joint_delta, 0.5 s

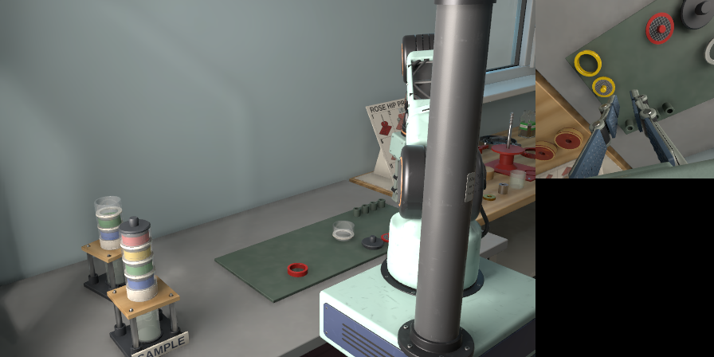R joints 47 63 -5 57 13 52 -42, 509 -509 874, 17 -4 -98, 24 97 0, 22. Torso joints 388. Base. Camera -412 620 1436, 76 -55 -34, -60 -80 -3

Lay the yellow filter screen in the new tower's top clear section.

R534578500388502532492499 B500500500
